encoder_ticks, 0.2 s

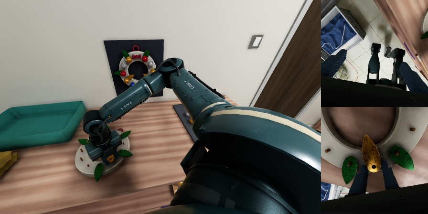R joints 100 36 -116 109 -89 68 78, 418 -144 51, 0 -1 -100, -13 -99 1, 29. L joints 140 49 -108 110 -54 98 -121, 362 206 346, 0 0 -100, 0 -100 0, 110. Torso joints 342. Base. Head -50 35. Camera 86 -67 507, 53 -63 -57, -77 -64 0
3180,2462,723,3290,1030,2825,2940,29,3636,2606,816,3305,1438,3167,671,110,342,0,0,2048,1478,2447

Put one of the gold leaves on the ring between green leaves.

3166,2458,718,3283,1016,2814,2943,26,3636,2606,816,3305,1438,3167,671,110,342,0,0,2048,1479,2447
